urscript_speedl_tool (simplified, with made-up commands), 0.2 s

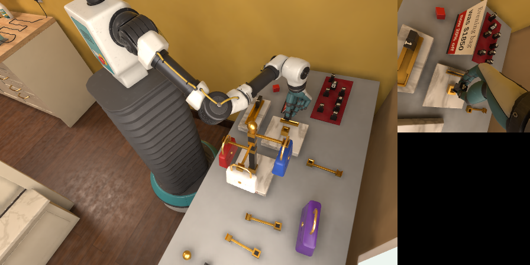R 227 803 642, -30 86 -41, 66 49 56, 11, tips 15 33 124, 23 60 125, 6 60 125, -10 43 56, -22 42 51. Base. Camera 930, -15 79 59, 98 19 0

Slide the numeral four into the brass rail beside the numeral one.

speedl(in_tool([0.059, -0.026, 0.006, -0.01, -0.27, -0.68]), a=5)
rq_move(255)
set_thumb([0.000, 0.000, 0.000])
set_index([0.000, 0.000, 0.000])
set_middle([0.000, 0.000, 0.000])
set_ring([0.000, 0.000, 0.000])
set_little([0.000, 0.000, 0.000])
set_base([0.000, 0.000, 0.00])
